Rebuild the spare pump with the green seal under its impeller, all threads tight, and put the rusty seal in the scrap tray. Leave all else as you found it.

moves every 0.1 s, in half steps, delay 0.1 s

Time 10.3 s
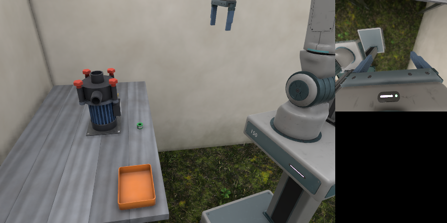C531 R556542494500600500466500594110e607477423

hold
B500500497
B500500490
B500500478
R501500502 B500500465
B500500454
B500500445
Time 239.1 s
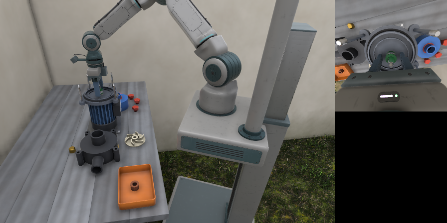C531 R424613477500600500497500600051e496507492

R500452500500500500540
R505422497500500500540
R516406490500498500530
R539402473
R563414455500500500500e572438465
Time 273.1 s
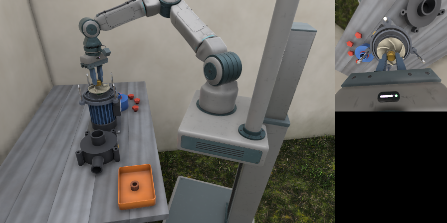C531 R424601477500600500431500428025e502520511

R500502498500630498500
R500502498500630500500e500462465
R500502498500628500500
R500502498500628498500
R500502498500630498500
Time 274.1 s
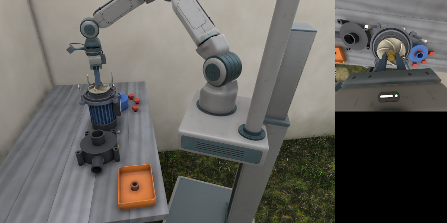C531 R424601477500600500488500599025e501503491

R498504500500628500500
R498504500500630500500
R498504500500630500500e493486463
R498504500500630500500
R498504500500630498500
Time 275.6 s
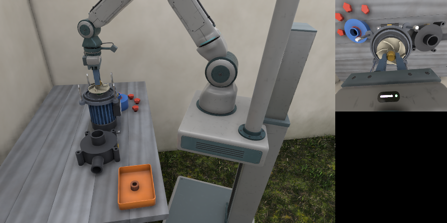C531 R423601476500600500512500401025e497495463

hold
R502504502500500500511
hold
hold
R500502498500468498500
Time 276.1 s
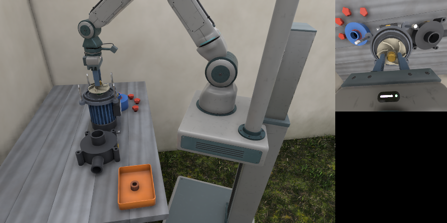C531 R424601477500600500511500401036e497495464

R500500498500422500500e504504526
R500500500500388500500
R500498502500378500500
R500500500500376500500
R500500500500376500500e507506537
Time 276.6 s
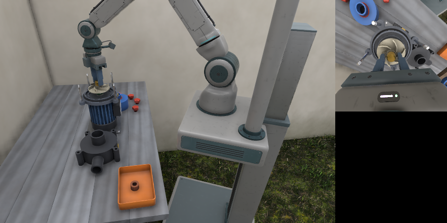C531 R424601477500600500583500445036e498496470

R500500500500376500500
R500500500498376500500
R500500498498378500500
R500500500500378500500e507512541
R500500500500376502500
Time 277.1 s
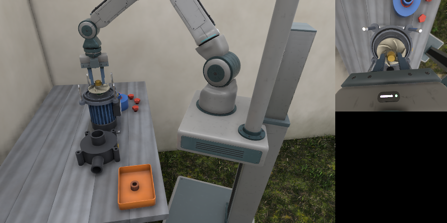C531 R424601476500600500588500547036e499498480

R500500500500376500500
R500498500500376500500
R500500500500376500500
R500500500498376500500e504522546
R500500500500378500500
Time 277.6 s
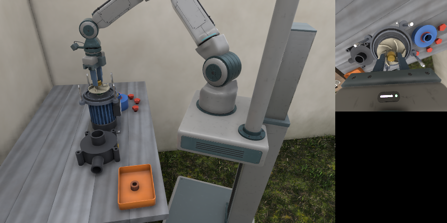C531 R424601476500600500500500600036e501502490

R500498500500378500500
R500500498500376500500e504530542
R500500500500376500500
R500500502500376502500
R500498500500378502500e503532540
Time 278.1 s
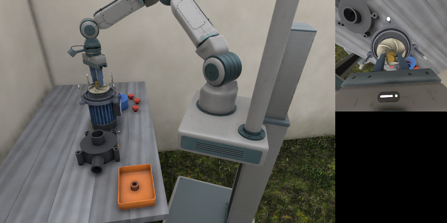C531 R424601477500600500412500548036e502509500

R500500498500378500500
R498502500500376500500
R500500500500376500500e500538535
R502500500500376502500
R500500502500378500500
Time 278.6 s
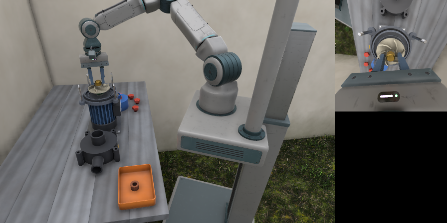C531 R424601476500600500416500446036e502519509

R500500500500376500500e497540530
R500500498500376500500
R500500500500376502500
R500500500500378502500e497538523
R500500500500406500500
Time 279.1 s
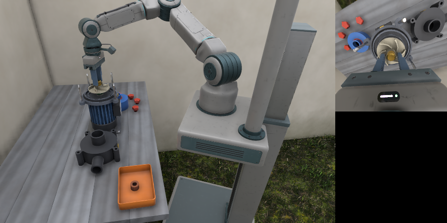C531 R424601476500600500508500400036e501528516

R500500502500452500479
hold
hold
hold
hold
R500500500500530500500
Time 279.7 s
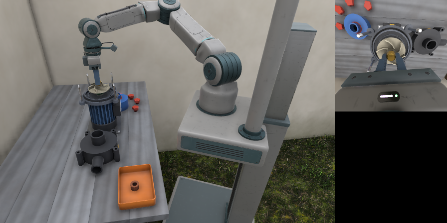C531 R424602476500600500528500404025e501530517

R500500500500576500500e501478487
R500500500500612498500
R500500500500622498500
R500500500500624498500e502462475
R500500500500624500500
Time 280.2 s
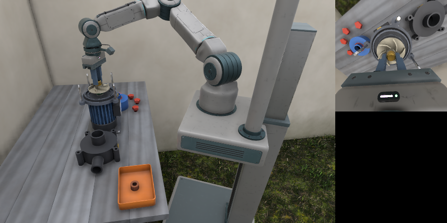C531 R424601477500600500455500411025e501522512

R500500498500624500500e502464473
R500500498500624500500
R500500498500624498500
R500502498500624498500e500466465
R500502498500624498500
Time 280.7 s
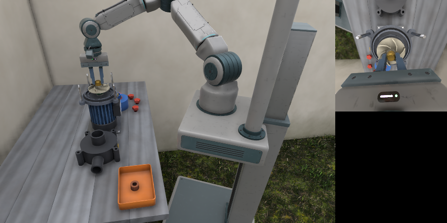C531 R424601477500600500400500498025e502513504

R500502498500624498500
R498502498500624498500e497470462
R498502498500624498500
R498502498500624498500
R498502498500624498500e495476460
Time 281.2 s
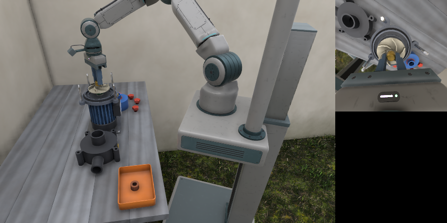C531 R424601477500600500451500587025e501505494

R498502498500624500500
R498502498500624500500
R498502500500624500500e493484463
R498502500500624500500
R498504500500624500500
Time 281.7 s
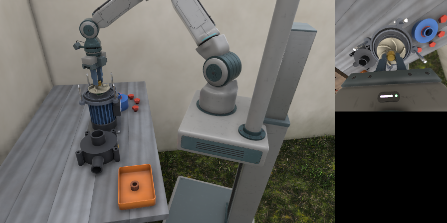C531 R424601476500600500554500584025e500500484

R498504500500622500500
R498504500500622500500e492490465
R498504502500624498500
R498504502500624498500
R500504502502624498500
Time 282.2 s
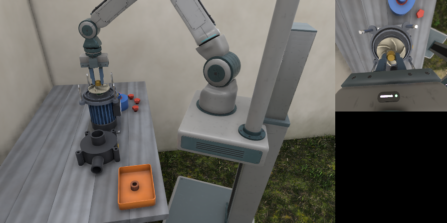C531 R424601476500600500600500493025e499497474

R500504502502624498500e492496467
R500504502502624498500
R502504502500612498500
R500504502500594500500
R500504502502576500500
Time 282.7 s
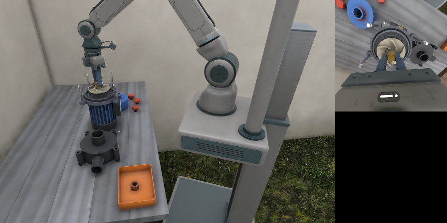C531 R424601476500600500547500412025e497496466

R500504502502560498500
R500504500500540498500
hold
R500504502500506500500
hold
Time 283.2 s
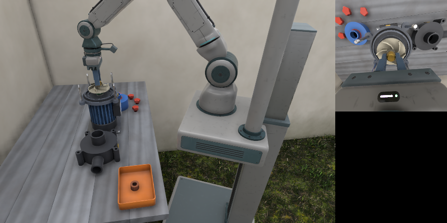C531 R424601476500600500512500401025e496496464

hold
R500504502500514500500
R500504502500528500500e494500483
R500504502502536500500e491500471
R500504502502536500500e490502463
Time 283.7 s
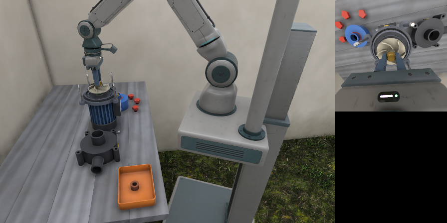C531 R424601476500600500500500400025e496495461

R500504502500526500500
hold
hold
R500502502500502498517
hold
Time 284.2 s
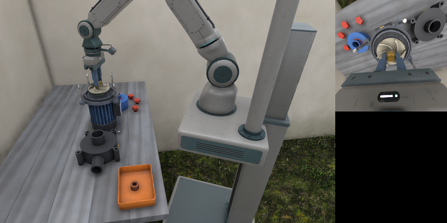C531 R424601476500600500487500401025e495496458

hold
hold
R502498498
R502480500e507492484
R500460502502496500520e512488479
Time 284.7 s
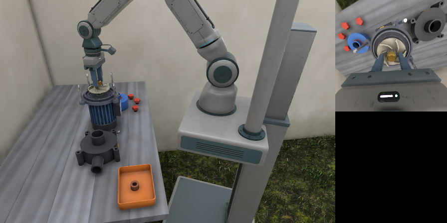C531 R424601477500600500486500401042e495495457

R502450516502472500500e517486494
R506458534500444500500
R510470563498412500500
R515480583498392500500
R516488595500382500500
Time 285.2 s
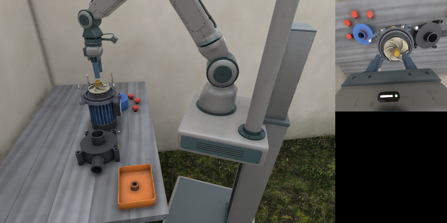C531 R425592485500600500530500405062e500493462

R516496597500380500500
R518508594500378500500
R515518593498378500500
R513538585498380500500
R513556573500380500500e501532576
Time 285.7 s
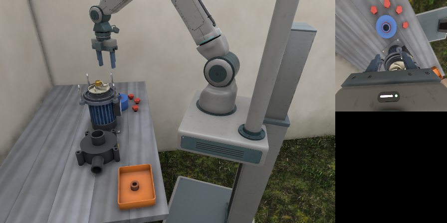C531 R429593509500600500598500478062e501497479

R511574557500378502500
R508582545500378502500
R506590534500380500500
R503592522500380500500
R503592514500382502500
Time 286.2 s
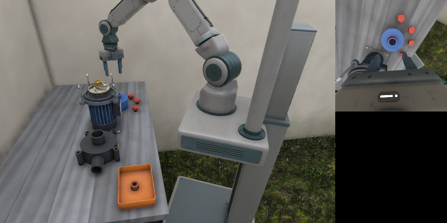C531 R431613522500600500568500573062e500508496

R502588510500388502500
R501574504500406500500
R498558502500428500500e496542538
R500532500500460502500
R502512500500484502500
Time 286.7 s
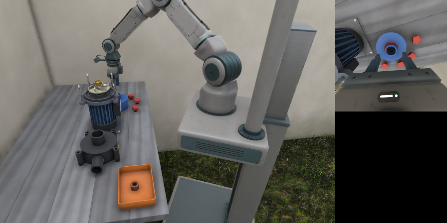C531 R432632523500600500493500600062e498519507

hold
hold
hold
R500514500
R498528498
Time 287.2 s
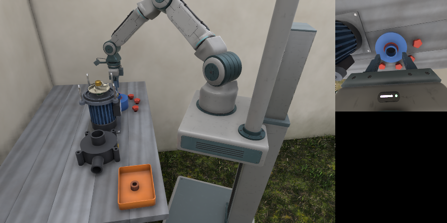C531 R432633523499600500490500600062e498519507

R498540498
R500540500
R502536500
R500526500
hold
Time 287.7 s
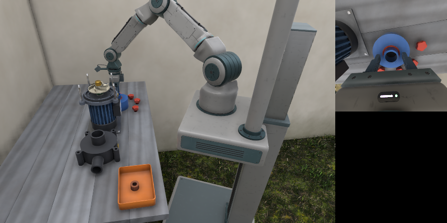C531 R432642523500600500490500600062e495524508

hold
hold
R500500500
hold
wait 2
R500500500500500500472
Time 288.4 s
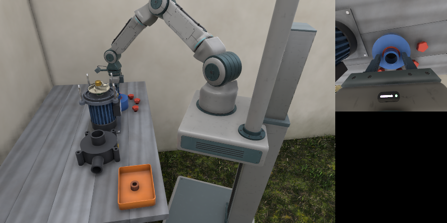C531 R431642523500600500490500600062e495524508

hold
hold
hold
R500486500
R500462500
R500430500
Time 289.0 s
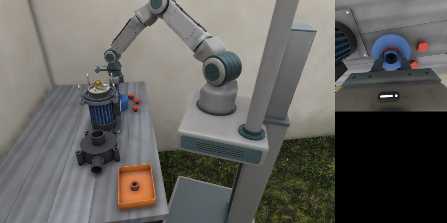C531 R431641523500600500490500600043e496523507

R502400498
R500378498
R499366496
R499360494e541442472
R498358490e540446470
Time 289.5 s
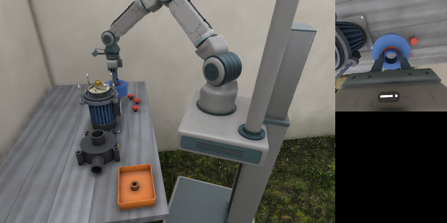C531 R431613523499600500490500600043e505508501

R499360486e536452467
R497364478
R495378468
R493400461
R489434445
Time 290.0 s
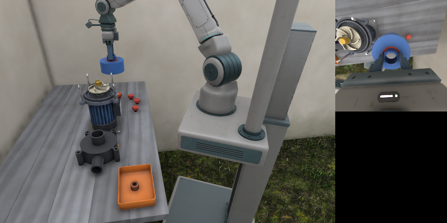C531 R431580517499600500490500600043e512497492

R487466427
R484492405
R481502383
R480508377
R481510383
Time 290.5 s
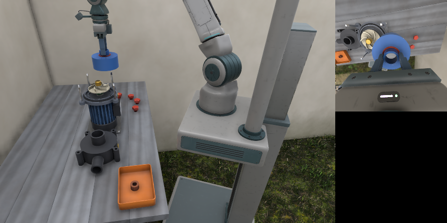C531 R427574494499600500490500600043e511492481

R485518409e481500480
R489524435
R495532462
R498536484
R499530496
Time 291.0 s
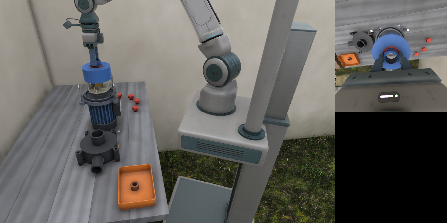C531 R424581476499600500490500600043e507493478

R500516502
hold
hold
R500498500
hold
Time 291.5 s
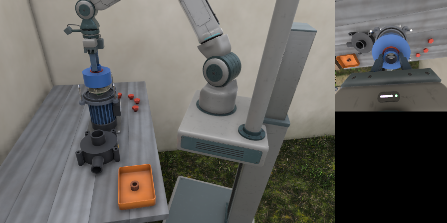C531 R424584476499600500490500600043e506493478

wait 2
R500504500
R500508500
R500512500
R500510502
R500512500
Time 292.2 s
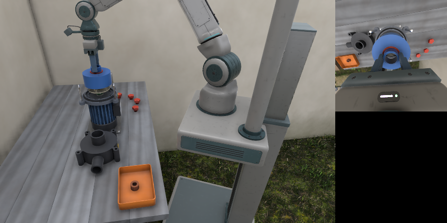C531 R424586476499600500490500600043e506494479

R500512500
R500512500
R500510500
R500510500
R500510500
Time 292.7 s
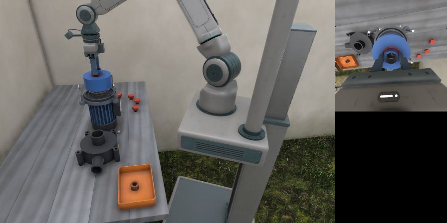C531 R424589476499600500490500600043e504495479

R500510500
R502510500
R502512500
R500512500
R500512500
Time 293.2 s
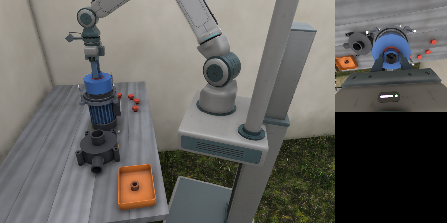C531 R424592476499600500490500600043e503496480

R500510500
R502510500
R500510500
R500512500
R500512500
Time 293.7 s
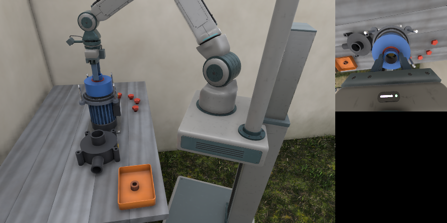C531 R424595476499600500490500600043e502497480

R500510500
R500510500
R500510500
R500512500
R502510500
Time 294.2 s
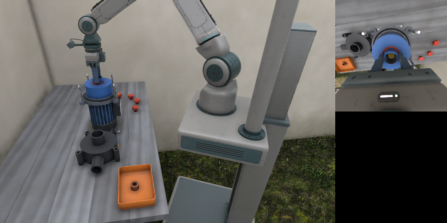C531 R424598476499600500490500600043e501498481

R502506500
hold
R500504500
hold
hold
R500500500
hold
hold
hold
R500498500
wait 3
R500500500500500500519
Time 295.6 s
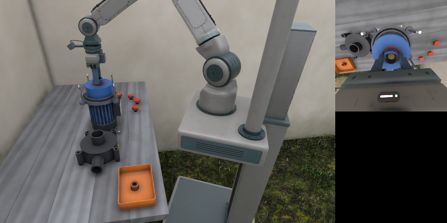C531 R424599476499600500490500600043e501498481

hold
hold
hold
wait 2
R500496500
R500480500
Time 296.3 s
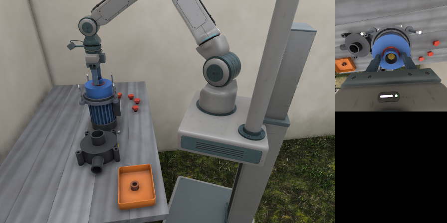C531 R424599476499600500490500600062e501498481

R502460498500500500514
R504450483
R507452459
R511468424
R516486392
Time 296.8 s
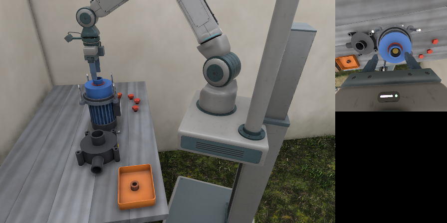C531 R425589469499600500490500600076e505493476

R520506370
R521524366
R520550374500500498500
R519572387e457520467
R516598408e445532474
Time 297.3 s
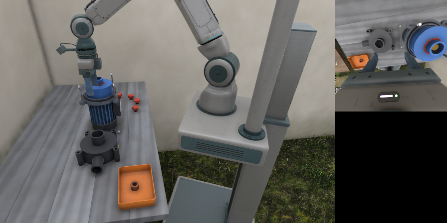C531 R430597437500600500490500600076e500493464

R511610430e439540477
R508610455e440544481
R504600474
R502580489
R501560496
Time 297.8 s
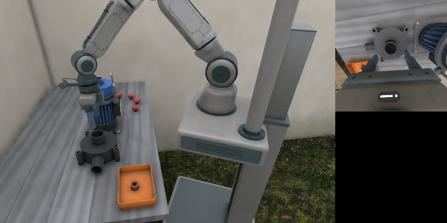C531 R432623426500600500490500600076e486503459

R502532500
hold
hold
hold
hold
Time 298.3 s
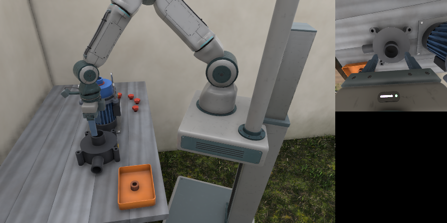C531 R432627426500600500490500600076e484505458

R498520500
R498540502
R498556500
R500556500
R500548500
R498536500
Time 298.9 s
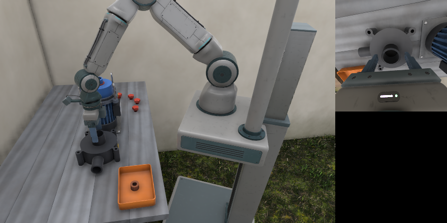C531 R431638426500600500490500600076e478512457

R500520500
hold
hold
hold
hold
